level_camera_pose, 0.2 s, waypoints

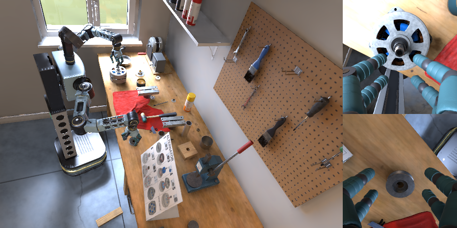R -45 1204 840, 0 100 0, -91 0 41, 70, tips 19 -43 131, 19 43 131, -19 43 131, -19 -43 131. L -256 1089 1520, 1 100 2, 77 1 -64, 36, tips 19 26 131, 19 -26 131, -19 -26 131, -19 25 131. Base. Camera 1281, 14 72 68, 98 -19 0
R489801460500600500409500541070t500500500i500500500m500500500r500500500 L436772630501600502577501436036t500500500i500500500m500500500r500500500 B500500500

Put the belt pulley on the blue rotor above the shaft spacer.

R491805465500600500409500541070 Lr500499499
